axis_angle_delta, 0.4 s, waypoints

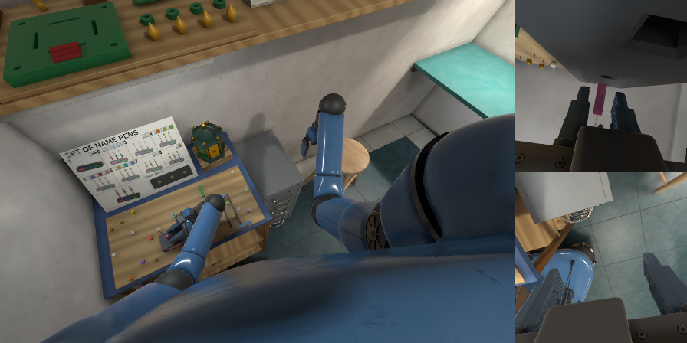R 485 -415 226, 0 0 -100, 0 -100 0, 94. L 403 209 74, -7 86 -50, -100 -9 -1, 28. Base. Camera 93 -24 927, 47 -18 -87, -35 -94 0

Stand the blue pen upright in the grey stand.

right position: 0.0 0.0 0.1
left position: -0.6 -7.3 1.0; rotation: -1.00 -0.09 0.02 24.5
base: 0.0 0.0 0.0
